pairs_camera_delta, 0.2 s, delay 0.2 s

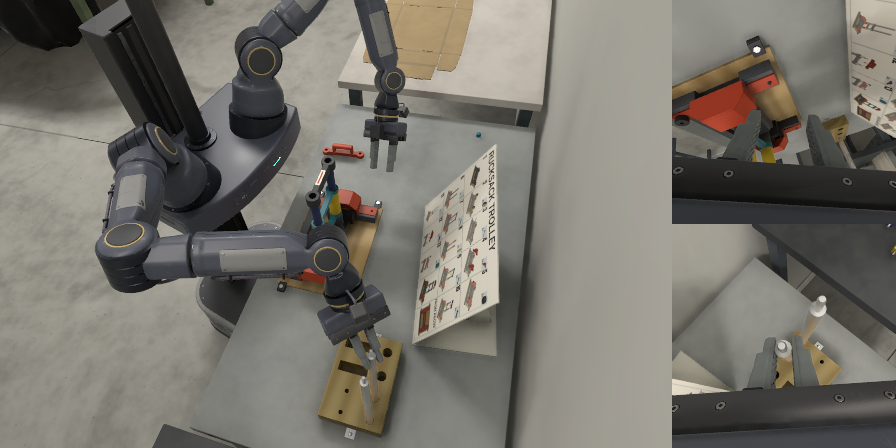R 63 237 826, 34 88 33, -88 42 -21, 14. L 125 -159 1275, -6 96 29, 72 24 -65, 46. Base. Camera 1095, -10 -59 -80

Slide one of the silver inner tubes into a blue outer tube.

R: position x=-12 y=-43 z=-37 rotation rx=+0.0 ry=-0.1 rz=-0.5 grip=-14 | L: position x=+0 y=+0 z=+0 | base forward=+0 left=+0 turn_left=+0.0
